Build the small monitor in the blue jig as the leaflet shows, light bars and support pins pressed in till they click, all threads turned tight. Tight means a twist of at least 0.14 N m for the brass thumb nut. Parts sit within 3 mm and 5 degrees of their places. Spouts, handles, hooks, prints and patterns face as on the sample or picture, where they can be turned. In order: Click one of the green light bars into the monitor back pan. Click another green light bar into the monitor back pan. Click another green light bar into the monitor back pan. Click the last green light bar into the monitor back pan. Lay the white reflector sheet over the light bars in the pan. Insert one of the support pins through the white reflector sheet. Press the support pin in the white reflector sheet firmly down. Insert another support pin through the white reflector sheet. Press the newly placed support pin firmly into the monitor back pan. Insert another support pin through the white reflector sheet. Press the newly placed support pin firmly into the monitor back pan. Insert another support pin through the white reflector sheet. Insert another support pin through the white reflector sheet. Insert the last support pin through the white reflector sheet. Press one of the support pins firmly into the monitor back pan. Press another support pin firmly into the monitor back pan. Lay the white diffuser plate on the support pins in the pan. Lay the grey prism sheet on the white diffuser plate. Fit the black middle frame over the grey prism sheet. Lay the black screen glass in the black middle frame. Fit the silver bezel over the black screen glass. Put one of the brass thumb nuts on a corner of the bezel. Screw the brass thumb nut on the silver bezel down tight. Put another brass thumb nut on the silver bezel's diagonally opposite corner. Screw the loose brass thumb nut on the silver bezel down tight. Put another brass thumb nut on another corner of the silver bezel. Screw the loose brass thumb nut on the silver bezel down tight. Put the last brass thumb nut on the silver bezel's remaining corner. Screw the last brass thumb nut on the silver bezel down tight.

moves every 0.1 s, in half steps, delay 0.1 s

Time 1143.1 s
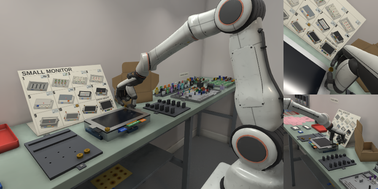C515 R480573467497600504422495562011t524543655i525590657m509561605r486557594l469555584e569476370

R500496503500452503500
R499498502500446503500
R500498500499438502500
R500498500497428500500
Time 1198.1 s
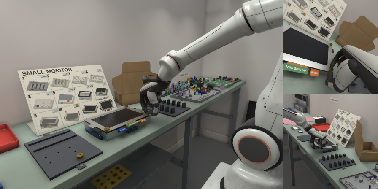C515 R509574439497600504456495589005t524549654i525584656m509564589r486560580l469560572e595474337

R501500498501544498500
R501500498501554498500
R502500497501570498500
R501500498501584498500
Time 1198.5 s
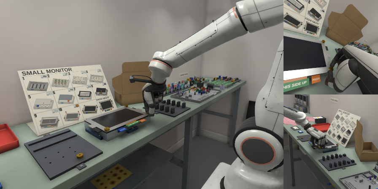C515 R510574438498600505492495600005t525549654i525585656m509564589r486560580l469560572e594474342

R500500497500590497500
R500498497500594497500
R500498497500596497500
R500500497500600497500
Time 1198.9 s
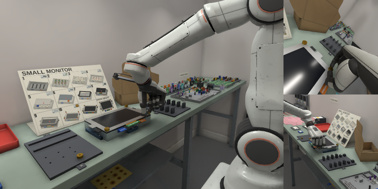C515 R510574438501600505557495582005t525549654i525584657m509564589r486560580l469560572e579473353

R498500499497602498500
R498500499497604498500
R498500499498606499500
R498500499498604499500t501504498r499501499
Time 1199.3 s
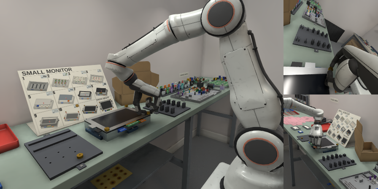C515 R509574438504600503598496518005t525549654i525584657m509564589r486560580l469560572e558478367

R498500499497592500500t500502499i500498499r500501500
R500500500497578500500t500499500i500501500r500499500
R501498498497550500500r500499500
R501498498497520500500t500498500i500502500
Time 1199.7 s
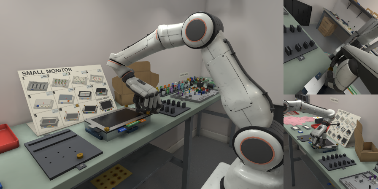C515 R509574438504600499589496455006t525547654i525585657m509564589r486560580l469560572e549486381

Rt500498500i500502500
Rt500496500i499504500
hold
R503500500500480500500
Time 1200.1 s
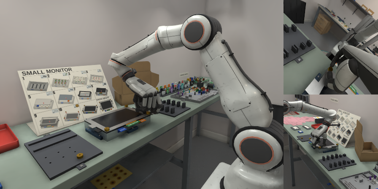C515 R509574437504600498587496451011t525544654i525588657m509564589r486560580l469560572e548487382

R503500500502454501500
R502498497502428501500
R504498498500408500500
R504498498501398498500
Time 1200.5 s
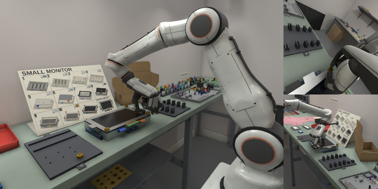C515 R509574437504600500599496490013t525543654i525590657m509564589r486560580l469560572e550483377

R506498499501394498500t500499501r501501500l499500500
R504498498502396501500
R503498500502396501500t499498501
R503500500502398501500r499500500l501500500
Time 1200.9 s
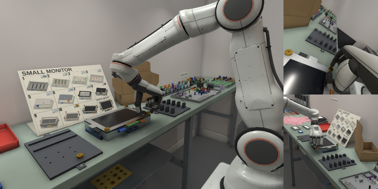C515 R509574438503600503577496564013t525543654i525590657m509564589r487561580l468560572e565475362

R506500499502402501500l501500500
R506500499502408501500
R503500500503412502500
R503500500502418504500
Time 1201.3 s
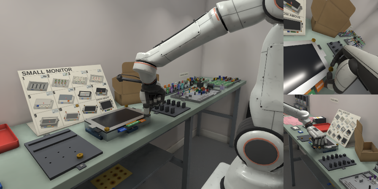C515 R510574438501600504515496599014t525543654i525590657m509564589r486561580l468560572e586473349

R503498500500430503500
R500498500502444501500t499500500
R497498500502452504500t500501500i500497499
R496498499502458504500i501495498
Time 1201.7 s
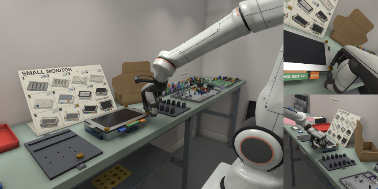C515 R510574439500600504466496594016t524542655i524594658m509564589r486561580l468560572e595474340

R495498496502464501500t501501500i502493497
R494498495502466501500i502492496
R491498496500468503500i502491496
R489498492499468502500i502490495
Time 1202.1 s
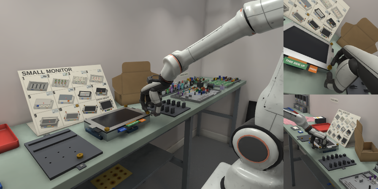C515 R511574440498600505443495582015t525543655i524594659m509564589r486561580l468560572e595474337

R487498491500466500500i502490495
R487498488500464500500i502489495
R486500485499462502500i502489494
R483500483499460502500
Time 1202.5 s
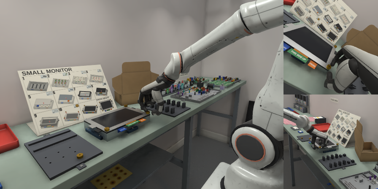C515 R512574441497600505426495567014t525543655i524591658m509564589r486561580l468560572e592474338

R483500480497454500500i502491494
R481500476497450500500
R480500473496442502500
R479500467494432501500
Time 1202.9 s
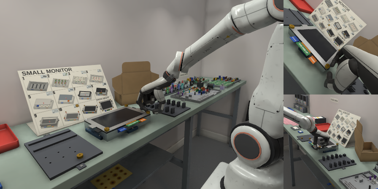C515 R512574444497600505409495542012t525543655i525587656m509564589r486561580l468560572e588473343

R488500479501422498500i500501499m500499502r500499502l501499502
R500500497500414500500i500503501
R499500502499406502500i499506503m500499504r500499502
R497500500497400500500i499505503m500499508r500499503l500500504
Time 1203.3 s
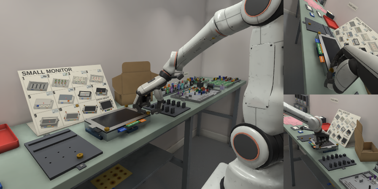C515 R509574438496600501401496483010t525543655i526585653m509563591r486560582l468559574e581473357

R497500500496400499500t499504500i499500503m499498514r500498512l502497511
R499502502497412498500t499507500i500497501
R498500499497430498500i500496501r500499508
R500500497497460498500t500499500i501495500m500501502
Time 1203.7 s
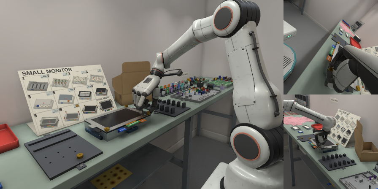C515 R509574439496600499435497424006t524547655i525587656m509561605r486557593l470556584e571478378

Rt500498499i501495500
Ri501495500
R501500498498500499500t500502499i500499499
Rt501505498i500498498m500500497r500500498l500500498
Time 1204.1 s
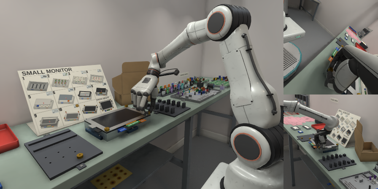C515 R508574438497600497444496417006t524545654i526583657m509562606r486557594l470556585e568480382

R502500501500504500500t501507498i500497498m500499495r500500496l500500496
R503498500500530500500i500496498r500500496l501500496
R503498500500560500500t500506498i500495498m500500495r500500496l501501496
R504498501502584501500m500500495r500500496l501501496
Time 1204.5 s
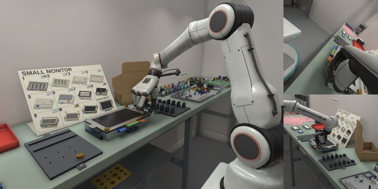C515 R508574438498600497432496427004t525547654i526583656m509561601r486557590l470556581e569479381

R506498499502598501500r500500496
R506496499503600502500m500500496r500501496l500501497
R504498498503596502500m500500496r500501496l500501497
R504498498503584502500
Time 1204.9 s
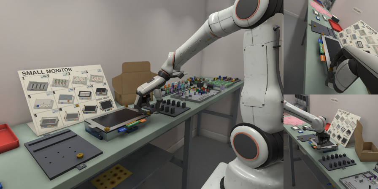C515 R509574439497600499401496489003t524548654i526583656m509561595r486558585l470557577e579474363

R504498498504572501500t502506498m500501496r499501496l500501497
R504498498504564501500
R504498498504556501500
R504498498504548501500i501495498m500502498r500502499l500501498
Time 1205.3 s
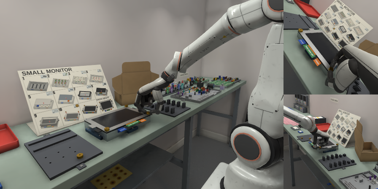C515 R509574439496600501407496537004t524548654i526583656m509562591r486558581l469558574e586473345

R502498497503542500500
R502498497503538500500
R502498497503534500500t501504499i501494498r499502499
R502500497503532500500
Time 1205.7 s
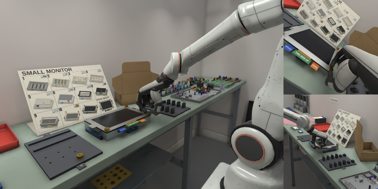C515 R509574439496600503427495568004t525549654i526584656m509564589r486560580l469559572e591474338

R502500497501530498500
R502500497501530498500
R502500497501530498500
R502500497500532500500
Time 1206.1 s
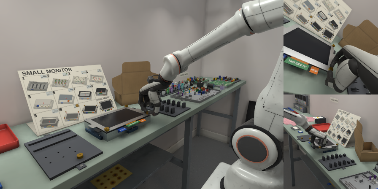C515 R509574439497600504444495583004t524549654i526584656m509564589r485561579l469560572e594474337

R502500497500534500500
R502500497501538498500
R502500497501546498500
R502500497501552498500
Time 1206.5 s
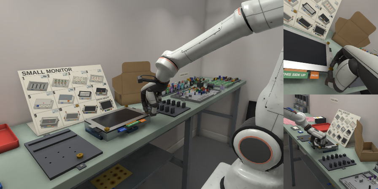C515 R510574439498600504469495595004t525549654i525584657m509564589r485561579l469560572e596474338

R501500496501566498500
R501500496501582498500
R501500496501592496500i501493497
R500500497500594497500
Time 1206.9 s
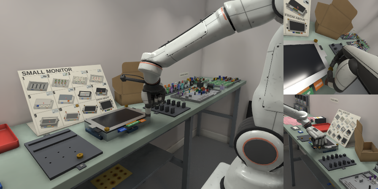C515 R510574438499600505522495597004t525549655i525584657m509564589r485561579l469560572e589473347

R500500497500598497500
R500500497500600497500t500504498
R498500496497604498500
R498500496497604498500
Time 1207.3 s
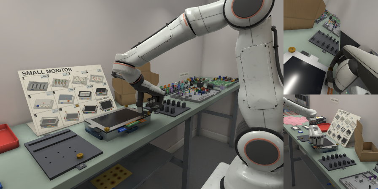C515 R510574438502600504583496556005t525548655i525583657m509564589r485561579l469560572e568474360

R497500498498604499500
R497500498498604499500
R498500499497594500500t500502499i500497499
R498500499497580500500t500499500i500499500
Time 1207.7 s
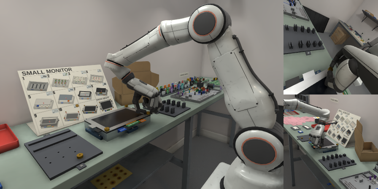C515 R509574437504600501599496490005t525548655i525583657m509564589r485561579l469560572e552482375

R500498497497552500500i500501500
R501500498498522499500t500498500i500502499
R501500498t500498500i500502499
Rt500496500i499503500
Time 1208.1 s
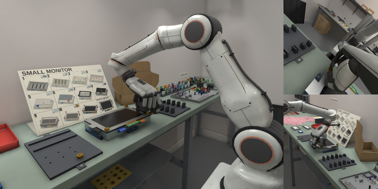C515 R509574437504600499587496451007t525546654i525585656m509564589r485561579l469560572e548486382

Rt500495500i499505500m500498506r500499502l500499502
R503500500499484502500t500495500m500499508r500497509l501497507
R503498500499456502500t500496501m500499508r501498506l500498505
R504498498500430500500m500500509r501498509l501498508
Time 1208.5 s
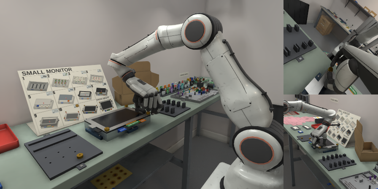C515 R509574437504600498591496460013t525542654i525590656m509563596r486559585l469557576e549486382

R504498498503410500500t499498501m500499508r500499507l501499506
R504500498502398501500t499499501m500499505
R504498498500396500500m500500503
R504498498501396498500t499500501r500500501l501500502
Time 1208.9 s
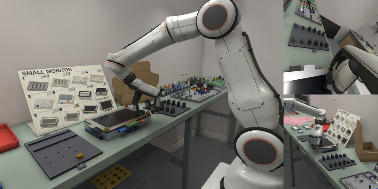C515 R509574438503600501596496527014t525541654i525591656m509562604r486558593l470556583e556479370

R503500500503394500500t499500501
R504500501502398501500
R506500499502402501500t499500501
R504500498502406501500
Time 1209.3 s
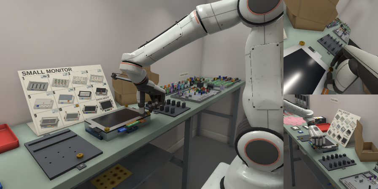C515 R509574438503600503557496582014t525542654i525591656m509562605r486558593l470556585e575473356

R503500500503412502500
R504500501502418504500t499499501
R504500501500430503500
R502498501500442503500t499500501
